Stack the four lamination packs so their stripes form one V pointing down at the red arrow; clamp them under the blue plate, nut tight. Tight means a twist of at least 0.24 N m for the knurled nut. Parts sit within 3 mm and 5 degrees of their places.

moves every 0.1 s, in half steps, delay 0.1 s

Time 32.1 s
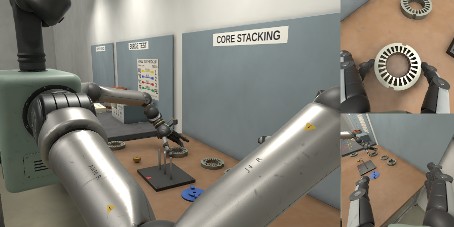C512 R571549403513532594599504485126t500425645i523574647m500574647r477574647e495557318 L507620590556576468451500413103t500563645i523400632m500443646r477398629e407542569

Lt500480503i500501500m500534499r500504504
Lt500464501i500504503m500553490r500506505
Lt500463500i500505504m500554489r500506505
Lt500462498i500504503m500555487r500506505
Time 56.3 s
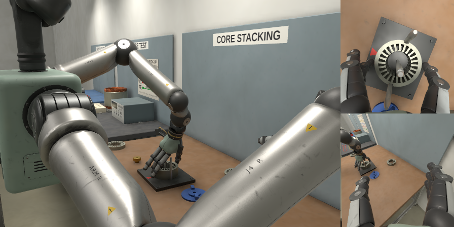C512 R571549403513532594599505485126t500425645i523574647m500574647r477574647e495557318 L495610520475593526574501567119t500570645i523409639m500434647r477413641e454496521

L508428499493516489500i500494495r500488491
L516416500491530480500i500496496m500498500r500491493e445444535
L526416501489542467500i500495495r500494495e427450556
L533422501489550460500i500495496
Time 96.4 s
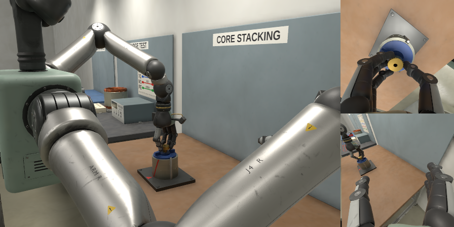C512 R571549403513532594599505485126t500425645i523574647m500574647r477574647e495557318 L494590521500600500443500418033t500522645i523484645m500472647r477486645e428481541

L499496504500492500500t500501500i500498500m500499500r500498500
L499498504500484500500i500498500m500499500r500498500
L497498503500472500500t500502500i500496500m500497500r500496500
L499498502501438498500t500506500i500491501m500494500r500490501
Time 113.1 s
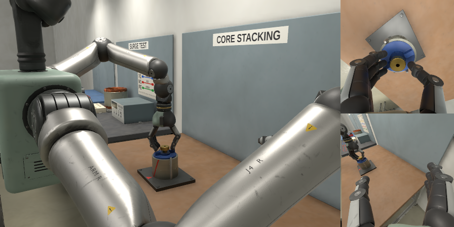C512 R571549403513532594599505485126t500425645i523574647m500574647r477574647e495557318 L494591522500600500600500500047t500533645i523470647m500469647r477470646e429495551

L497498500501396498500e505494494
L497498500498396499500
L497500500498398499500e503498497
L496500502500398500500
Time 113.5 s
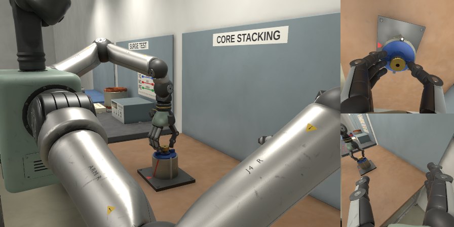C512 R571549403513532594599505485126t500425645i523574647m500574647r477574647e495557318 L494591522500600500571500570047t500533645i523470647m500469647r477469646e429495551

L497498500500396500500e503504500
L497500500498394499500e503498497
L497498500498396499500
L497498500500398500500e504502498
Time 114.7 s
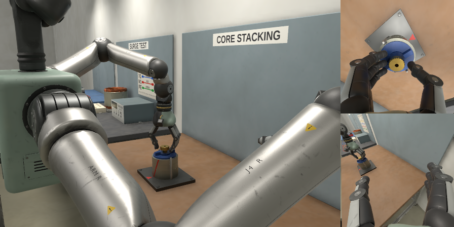C512 R571549403513532594599505485126t500425645i523574647m500574647r477574647e495557318 L494591522500600501400500503047t500533645i523470647m500469647r477469646e429495550

L497498500498398499500e503514505
L496500502498404499500
L496498502500440500500
L497498500500480500500
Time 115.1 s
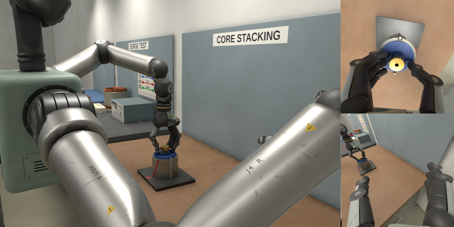C512 R571549403513532594599505485126t500425645i523574647m500574647r477574647e495557318 L494591522500600500418500443047t500533645i523470647m500469647r477469646e429497552

hold
hold
Lt500498500i500502500m500502500r500501501
L497500500501504498500t500495500i500505500m500505500r500504501
L497500500501506498500t500491500i500509500m500509500r500508500
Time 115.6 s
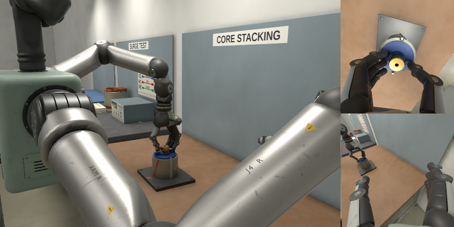C512 R571549403513532594599505485126t500425645i523574647m500574647r477574647e495557318 L494591522500600500418500442045t500532645i523470647m500470647r477470647e429497552

L497498500500508500500t500495500i500505500m500505500r500505500
L496498502500514500500t500495500i500505500m500505500r500506500
L496498502500528500500t500495500i500504500m500500499r500505500
L497498500500562500500t500488496i500506498m500507498r500506498e501488493
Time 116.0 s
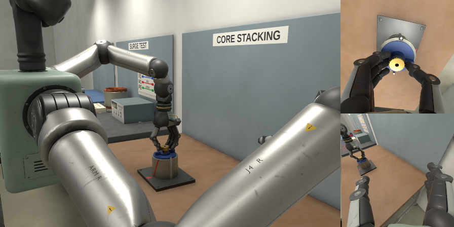C512 R571549403513532594599505485126t500425645i523574647m500574647r477574647e495557318 L494591522500600501413501450034t500526645i523477647m500475647r477477647e429497551

L497498500499592502500t500477491i500511496m500514496r500510496
L497498500499606502500t500472487i500513495m500518495r500512495e503480487
L500498500500610500500t500477489i500509497r500508497
L501498498500612500500t500478490i500506499m500521494r500505499e503478484
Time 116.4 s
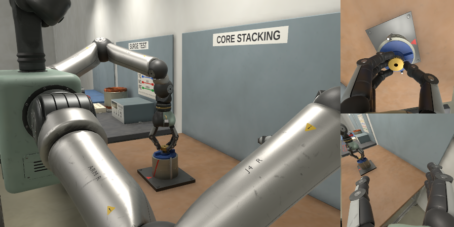C512 R571549403513532594599504485126t500425645i523574647m500574647r477574647e495557318 L494591522500600500401500516030t500521644i523486644m500473647r477488643e428493550

L500498497500612500500t500480492i500504499m500520494r500501500
L498496496500612500500t500482493i500503500m500519495r500499501e504478483
L498498496500612503500t500484494i500502500m500515497r500498501
L497498495500612503500t500486495i500501500m500514497e508478478
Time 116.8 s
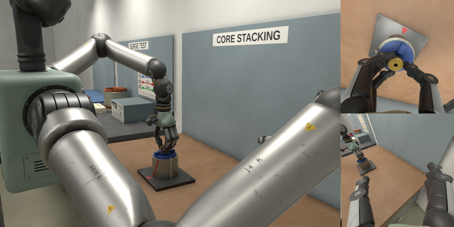C512 R571549403513532594599505485126t500425645i523574647m500574647r477574647e495557318 L494591522501600500445500583030t500521644i523487644m500473647r477489643e428488547

L495498493500612500500t500487496i500501500r500497501
L494498495500610500500t500488496i500499500m500515496e505496494
L494498495502610501500t500489496r500497501
L493498496500612503500t500489496i500498500m500512497e507504498
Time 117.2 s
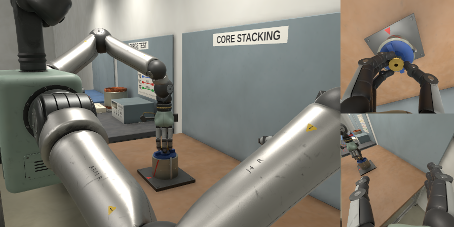C512 R571549403513532594599505485126t500425645i523574647m500574647r477574647e495557318 L495591522501600500524500597031t500523645i523486645m500474647r477486644e428486545

L493498496500610503500t500490497i500498501r500498501e505502497
L493498499502610501500i500500501m500510498e504506501
L491498498500612500500t500487496i500501500m500511498
L492500501500610500500e504502498
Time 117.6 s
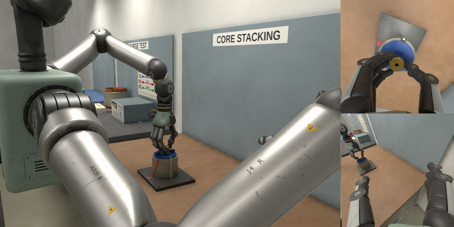C512 R571549403513532594599505485126t500425645i523574647m500574647r477574647e495557318 L495591522500600500588499547031t500524645i523485645m500475647r477485645e428486545

L492498501502608501500t500488496m500510497e504502498
L492498501502610501500i500499500
L493500502502608501500t500489496m500509497r500499500e504502498
L493498502502612501500m500509498
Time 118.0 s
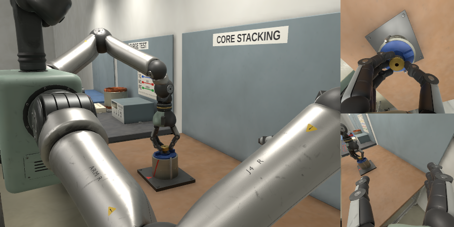C512 R571549403513532594599505485126t500425645i523574647m500574647r477574647e495557318 L495591521500600500594500467031t500524645i523485645m500475647r477484645e428486544

L492498504499610502500t500490497e503506503
L495498503500612500500t500488496m500510498e503502500
L495498503500610500500t500487496i500501500r500501500e504506501
L495498503502608501500
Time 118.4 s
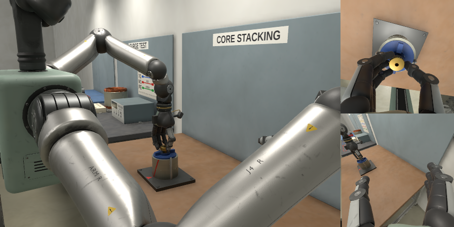C512 R571549403513532594599505485126t500425645i523574647m500574647r477574647e495557318 L494591521500600500540500408031t500524645i523485645m500475647r477484645e428486545

L495498503502608501500m500511497
L495498503500610500500t500488496
L496498505500604500500t500489496m500510497
L497498503500562500500t500490497r500499500
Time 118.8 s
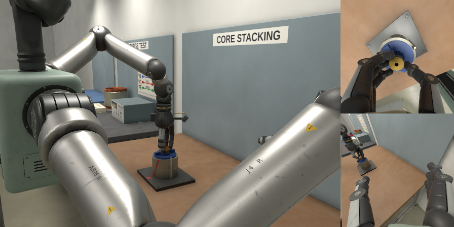C512 R571549403513532594599505485126t500425645i523574647m500574647r477574647e495557318 L494591521500600500460500408031t500523645i523485645m500475647r477485645e428483542

L497498503500524500500i500500499
Lt500491497
hold
Lt500493498i500500501m500508498
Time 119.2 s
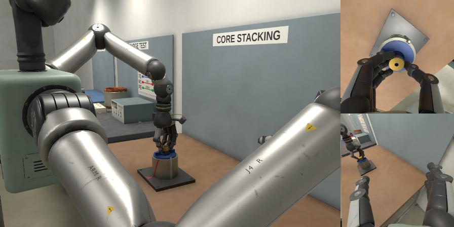C512 R571549403513532594599505485126t500425645i523574647m500574647r477574647e495557318 L494591522500600500443500418031t500523645i523485644m500475647r477484645e428482542

L496498502500496500500t500497499i500500501m500503499
L496498502500492500500t500501500m500499500
L499500502500484500500i500499500r500499500
L499500502500472500500t500501500m500499500
L497498500500442500500i500498500m500499500r500498500
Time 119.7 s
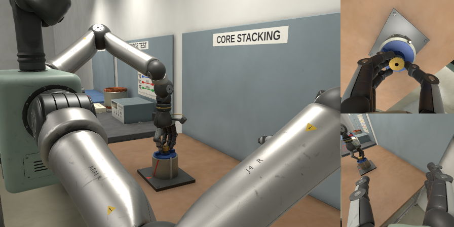C512 R571549403513532594599505485126t500425645i523574647m500574647r477574647e495557318 L494591522500600500451500413034t500525645i523484645m500474647r477483645e428483542

L497498500501414498500t500502500i500496500m500497500r500496500
L499498502501400498500t500507500i500490501m500494500r500491501
L497500500498396499500t500509499i500488500m500494499r500489501
L497500500498398499500i500490500m500497499r500490501e503518513
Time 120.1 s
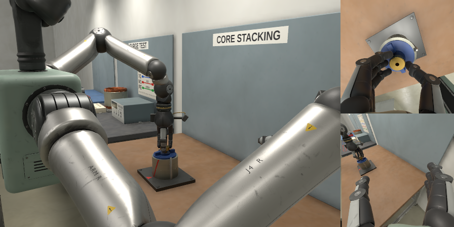C512 R571549403513532594599505485126t500425645i523574647m500574647r477574647e495557318 L494591522500600501512501401042t500529645i523478646m500470647r477477645e428488546

L496498502501396498500t500503500i500493501
L497498500501396498500m500501500
L497500500500396500500t500499500
L497498500498398499500t500499500
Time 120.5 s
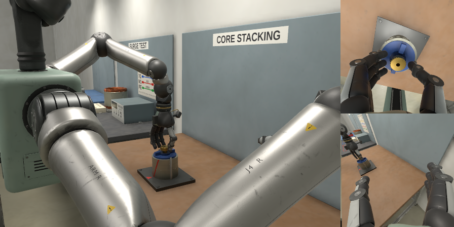C512 R571549403513532594599505485126t500425645i523574647m500574647r477574647e495557318 L494591522500600501578500438048t500534645i523469647m500468646r477470646e429492549

L497498500498398499500
L497500500500396500500e505514504
L497498500501396498500
L497498500501398498500e504498495
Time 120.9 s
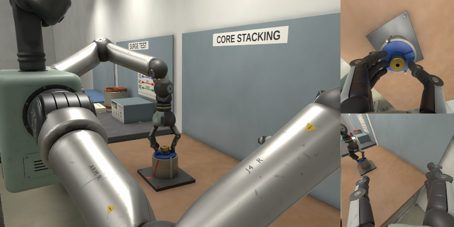C512 R571549403513532594599505485126t500425645i523574647m500574647r477574647e495557318 L494591522500600500599500510047t500533645i523469647m500469647r477470646e429495551

L497498500498396499500
L497498500498398499500e506504499
L496500502500396500500e504496495
L497500500500396500500
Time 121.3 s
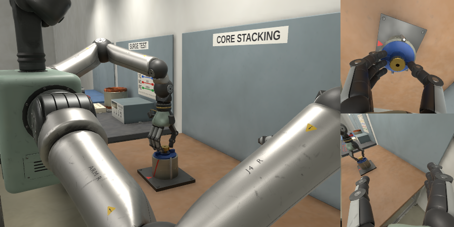C512 R571549403513532594599505485126t500425645i523574647m500574647r477574647e495557318 L494591522500600500564499577047t500533645i523469647m500469647r477470646e429495550

L496498499498398499500e503500497
L497498500498396499500e501494496
L497498500500396500500
L497500500500398500500e506504499
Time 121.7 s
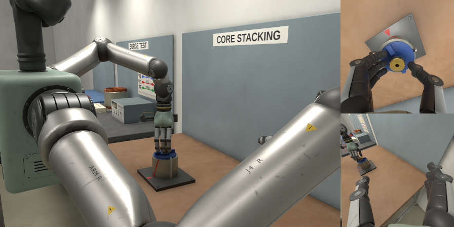C512 R571549403513532594599505485126t500425645i523574647m500574647r477574647e495557318 L494591522500600500491500600047t500533645i523469647m500469647r477470646e429495550

L497500503500398497500e503496497
L497498500500396497500
L496498499500396500500e503498497
L497498500500396500500e504496495
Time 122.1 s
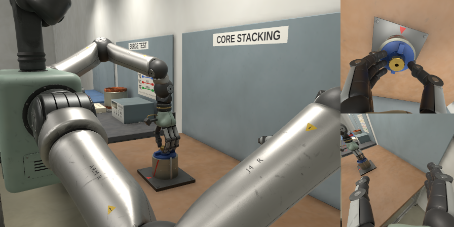C512 R571549403513532594599505485126t500425645i523574647m500574647r477574647e495557318 L494591521500600500424500565047t500533645i523469647m500469647r477470646e429495550

L499498502500396497500
L496500502498396499500e501500498
L496500502498402499500
L497496500500440500500
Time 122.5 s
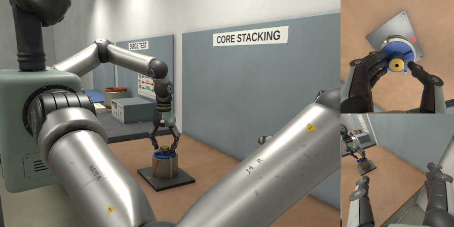C512 R571549403513532594599505485126t500425645i523574647m500574647r477574647e495557318 L494591522500600500400500494047t500533645i523469647m500469647r477470646e429495551

L496498499500480500500e505500497
hold
L497500500
Lt500498500i500502500m500502500r500501501
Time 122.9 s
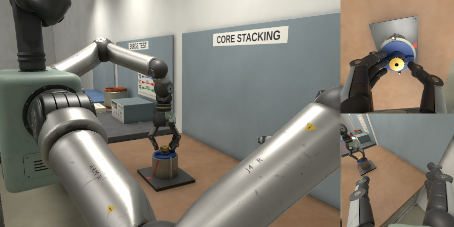C512 R571549403513532594599505485126t500425645i523574647m500574647r477574647e495557318 L494591522500600500403500476047t500533645i523469647m500469647r477470646e429495550

Lt500495500i500506500m500505500r500504501
L497498500500502500500t500492500i500509500m500508500r500508500
L497498500500504500500t500489500i500511500m500510500r500511500
L497498500500506500500t500488500i500506500m500511500r500511500
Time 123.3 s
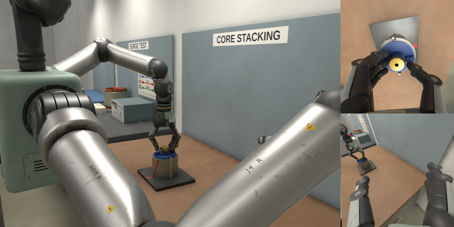C512 R571549403513532594599505485126t500425645i523574647m500574647r477574647e495557318 L494591522500600500403500478037t500528645i523476647m500474647r477474647e429495550

L497498500500512500500t500495500i500506500m500499500r500505500
L497498500500526500500t500499499i500501499m500503499r500500499
L497500500500558500500t500487495i500506498m500510497r500505498
L497500500500586500500t500475489i500512496m500517495r500511496e502482488
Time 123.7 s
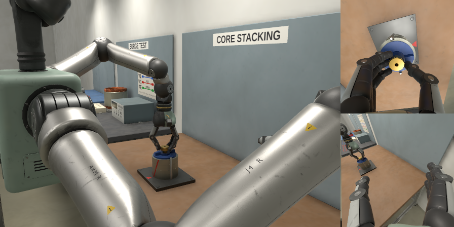C512 R571549403513532594599505485126t500425645i523574647m500574647r477574647e495557318 L494591522500600500400500494033t500525645i523482646m500474647r477481646e429494550

L497500500500596500500t500468484i500516494m500521493r500516494
L499498502500600500500i500512495m500522492r500512495
L500498500500600500500t500470485i500508497m500526492r500509497e503480484
L500498497500600500500i500506498m500527491r500507497
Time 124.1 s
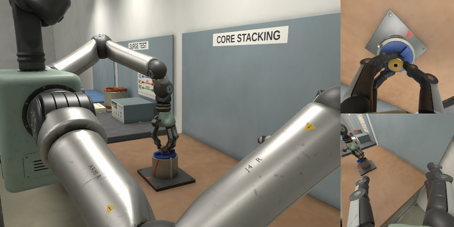C512 R571549403513532594599505485126t500425645i523574647m500574647r477574647e495557318 L494591522500600500421500562029t500520644i523491643m500473647r477490643e428490548

L498496496500600500500
L498498496500602503500e507480480
L497498495500604503500e507492488
L497496495500602500500
